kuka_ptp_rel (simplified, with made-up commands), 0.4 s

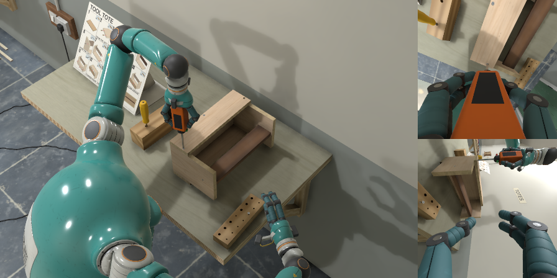R joints 93 78 -83 99 18 52 65, 502 -91 218, -2 100 1, 0 -1 100, 40, tips 0 -29 146, 12 28 147, -12 28 146. L joints 145 90 -80 126 -48 101 34, 317 219 308, 0 -1 -100, 80 -60 0, 35, tips 0 26 144, 12 -26 146, -12 -26 145. Torso joints 417. Base. Camera 120 -968 1605, 15 64 -76, 96 -27 -3

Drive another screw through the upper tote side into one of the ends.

R: PTP_REL {A1 -0.02, A2 0.06, A3 0.01, A4 0.07, A5 0.02, A6 0.01, A7 -0.04}
R: GRIP(39.8)
L: PTP_REL {A1 0.52, A2 -0.34, A3 0.42, A4 -0.63, A5 0.64, A6 0.69, A7 0.24}
L: GRIP(19.9)
